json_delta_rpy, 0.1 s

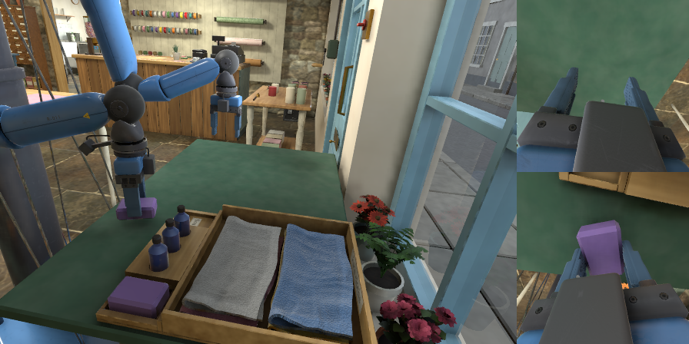R 355 -135 834, 0 0 -100, 35 -94 0, 54. L 448 280 897, 0 0 -100, -100 1 0, 69. Base. Camera 706 -673 1189, -13 91 -40, 98 17 6

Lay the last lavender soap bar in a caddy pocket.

{"right": {"position": {"x": 10.2, "y": 6.6, "z": 2.2}, "rotation": {"roll": 0.0, "pitch": -0.2, "yaw": -3.7}, "grip": 0.53}}
